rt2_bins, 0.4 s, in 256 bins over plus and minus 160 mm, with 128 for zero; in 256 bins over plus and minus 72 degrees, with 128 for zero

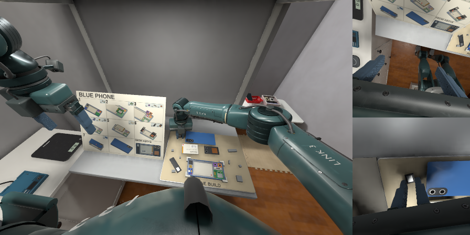R 516 40 24, 0 0 -100, 19 -98 0, 18. L 290 324 306, 1 -1 -100, 0 -100 1, 110. Base. Camera 112 10 542, 73 9 -68, 13 -99 0

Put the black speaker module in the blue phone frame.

0 128 128 135 128 128 128 220 128 128 128 128 128 128 0 128 128 128
